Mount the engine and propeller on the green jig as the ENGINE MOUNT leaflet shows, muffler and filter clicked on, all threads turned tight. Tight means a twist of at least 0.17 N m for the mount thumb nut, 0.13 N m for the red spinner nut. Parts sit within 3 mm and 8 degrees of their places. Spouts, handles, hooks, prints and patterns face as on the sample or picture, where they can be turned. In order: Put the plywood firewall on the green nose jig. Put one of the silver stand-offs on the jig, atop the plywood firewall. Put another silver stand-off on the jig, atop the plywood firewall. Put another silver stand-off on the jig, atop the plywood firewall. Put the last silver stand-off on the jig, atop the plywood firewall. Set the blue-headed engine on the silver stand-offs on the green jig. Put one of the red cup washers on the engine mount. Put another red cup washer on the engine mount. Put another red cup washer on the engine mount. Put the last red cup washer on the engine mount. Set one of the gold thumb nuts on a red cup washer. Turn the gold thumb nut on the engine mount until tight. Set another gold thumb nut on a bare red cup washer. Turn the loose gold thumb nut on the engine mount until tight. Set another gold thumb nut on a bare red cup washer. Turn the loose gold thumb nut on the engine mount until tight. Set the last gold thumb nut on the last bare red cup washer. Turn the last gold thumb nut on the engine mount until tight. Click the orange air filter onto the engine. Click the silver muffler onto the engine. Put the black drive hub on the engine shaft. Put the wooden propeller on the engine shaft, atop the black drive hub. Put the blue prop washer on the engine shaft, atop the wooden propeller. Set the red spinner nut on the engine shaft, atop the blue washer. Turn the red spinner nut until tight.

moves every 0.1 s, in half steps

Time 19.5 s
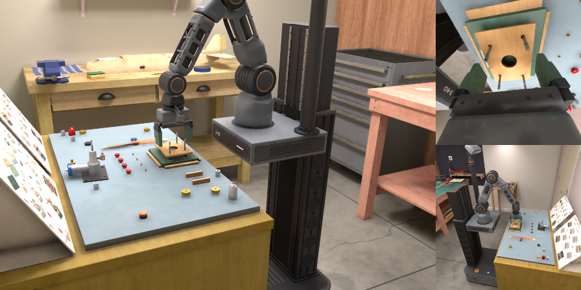C520 R468617580502600498414501449094e512501612

R541448445489444492460
R553472434487430488460
R560492432487424485460
R564504437490424482460
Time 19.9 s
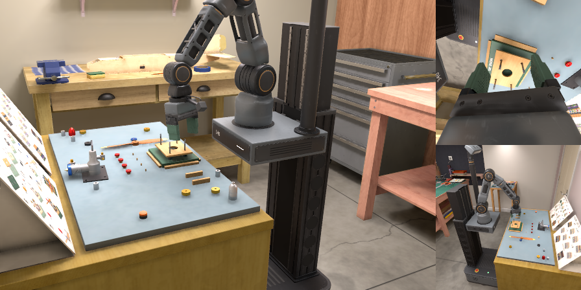C520 R480610567513599493448500414073e517500611

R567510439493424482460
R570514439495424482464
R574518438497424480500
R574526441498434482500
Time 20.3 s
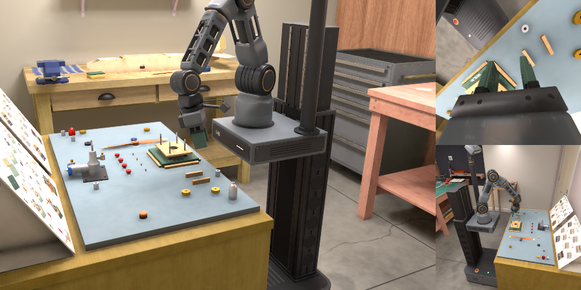C520 R495612554528596501503500400037e516503601

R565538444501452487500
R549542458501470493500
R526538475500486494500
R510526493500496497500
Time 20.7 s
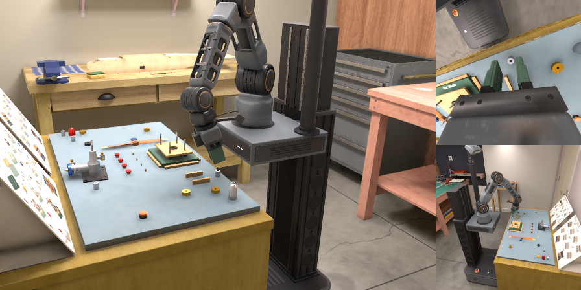C520 R506620546533594510528500404028e516509590

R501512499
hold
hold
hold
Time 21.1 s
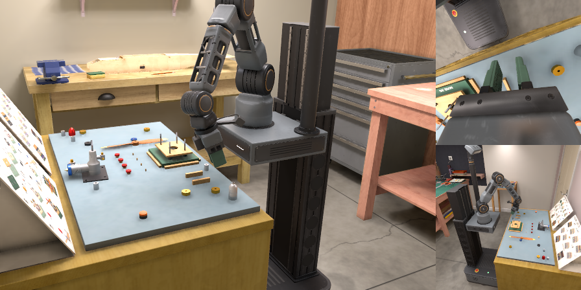C520 R506622545534594510528500404028e515510589

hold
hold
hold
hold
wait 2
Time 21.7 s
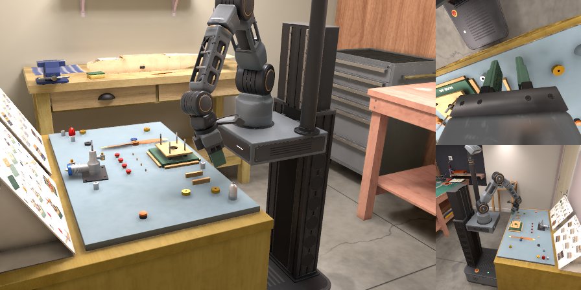C520 R506622545534594510528500404028e515510589

R496492504500498500500
R492484511500496500500
R478484532500490500500
R463490550500484500500
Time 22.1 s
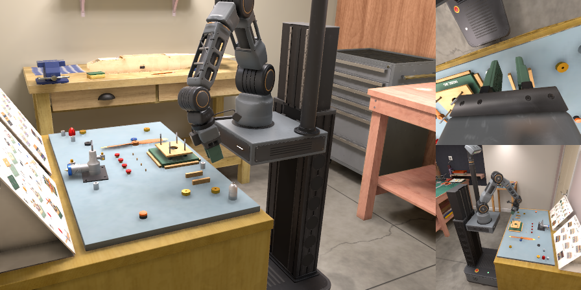C520 R503619550533594511534500406028e515508592

R453500557500480500500
R456508555500480500500
R471514539500486500500
R485514522
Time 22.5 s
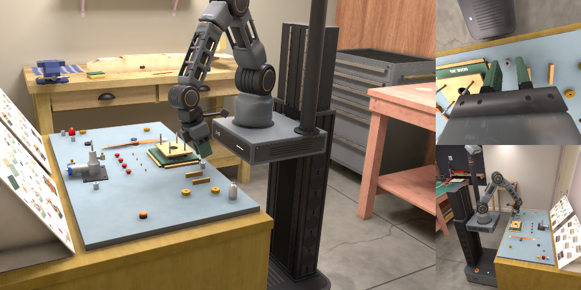C520 R495621560532594515544499410028e511507595

R495510509
R499504501
hold
hold
hold
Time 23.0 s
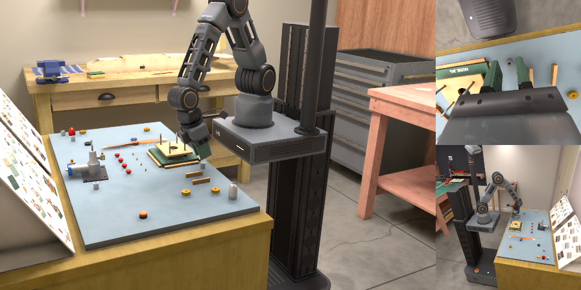C520 R494622560531594515544499410028e510508595

R500510500
R501522499
R500534497
R500538500
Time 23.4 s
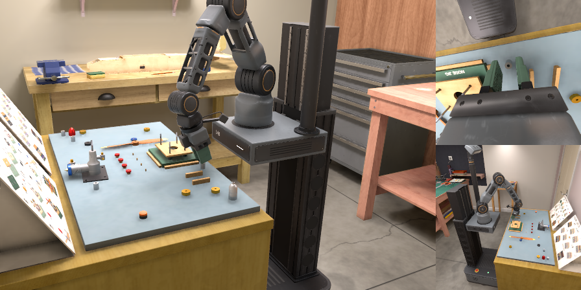C520 R494626560531594515544500410028e509510592

R500530500
R500520500
hold
hold
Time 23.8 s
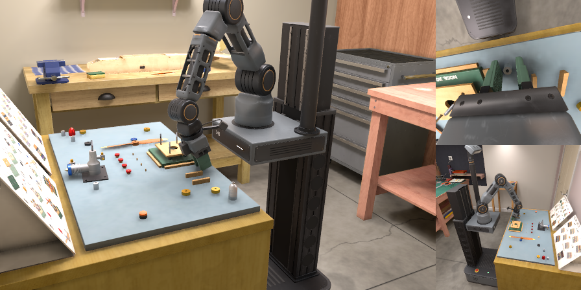C520 R494631560531594515544499410028e507513590

R500500500500500500472
hold
hold
hold
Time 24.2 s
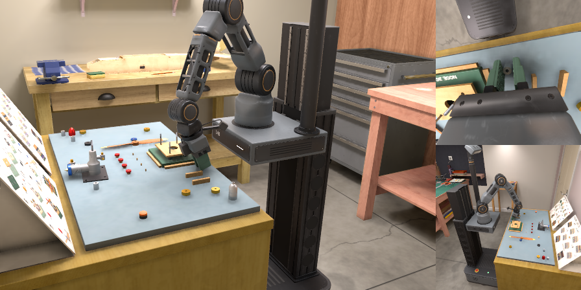C520 R494631560531594515544500410015e507513590

hold
hold
hold
hold
R499488501
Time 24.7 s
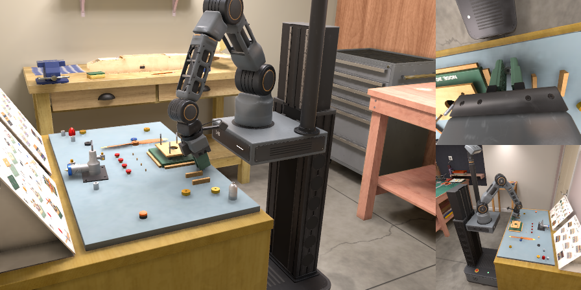C520 R494631560531594515544500410012e507513590

R496474504500498500500
R486458512500496500500
R472444523500492500500
R455438535500484500500
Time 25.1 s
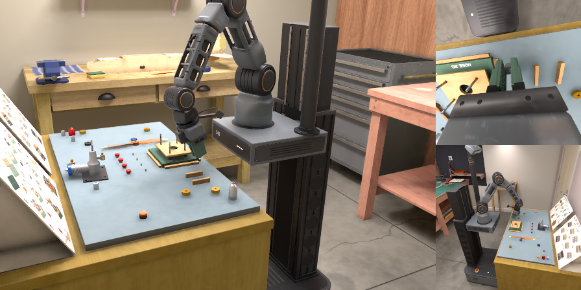C520 R490621564531594516549499413012e509508595

R444440546500480500500
R441448546503482500500
R448460539503486500500
R462478528
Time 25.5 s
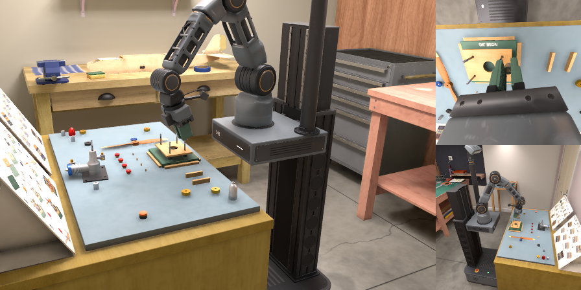C520 R478610572529594520559499419012e509505604

R478492517500496500500
R489500509
hold
R500500500
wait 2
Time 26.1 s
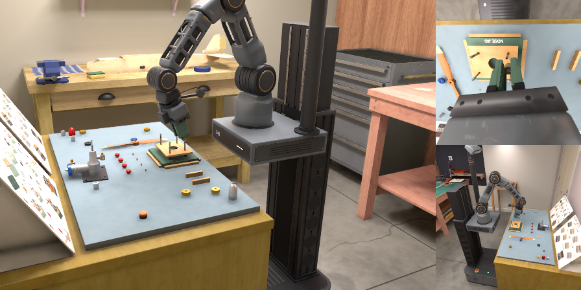C520 R476610574528594520559499420012e509504605

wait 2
R504502504
R510504510
R510506513
R509506511
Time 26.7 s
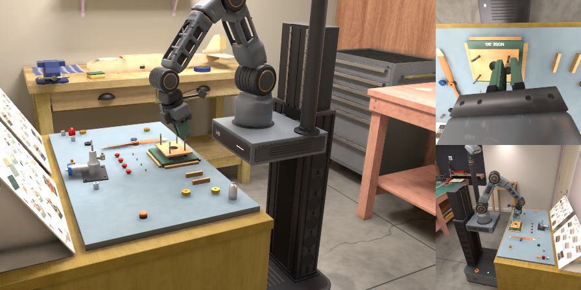C520 R477611576528594520559499420012e509504605

R506508506
R503510503
R500510500
R500510500
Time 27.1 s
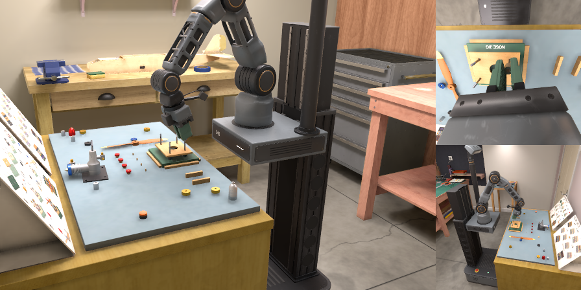C520 R478613577528594520559499420012e509504605

R500520500
R500532500
R500534500
R500528500
